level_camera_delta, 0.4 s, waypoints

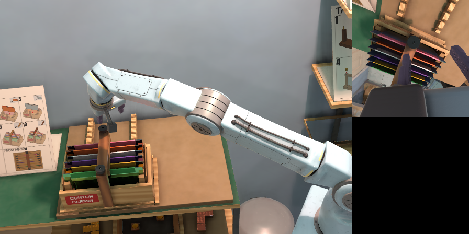R -295 968 1106, -19 95 24, 79 1 61, 66. Base. Camera 1218, -4 66 75, 100 7 0

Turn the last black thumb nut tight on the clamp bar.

R577479455482448464506
